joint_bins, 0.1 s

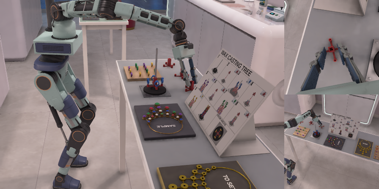R joints 42 77 60 56 -88 61 68, 739 -307 48, 29 -36 -88, -78 -63 0, 37. Torso joints 387. Base. Camera 516 -1766 658, -1 90 -43, 100 3 3

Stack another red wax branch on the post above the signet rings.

128 128 128 128 128 128 128 68 128 128 128 128
